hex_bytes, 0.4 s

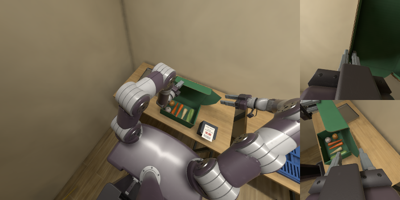R 516 590 357, -51 65 57, 74 -1 67, 55. L 233 578 490, 68 0 73, 0 100 0, 13. Base. Camera 887, 0 86 51, 100 0 0

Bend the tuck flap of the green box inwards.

88C84F8758858907DA69580B8427E596A7F6854DFC800800800
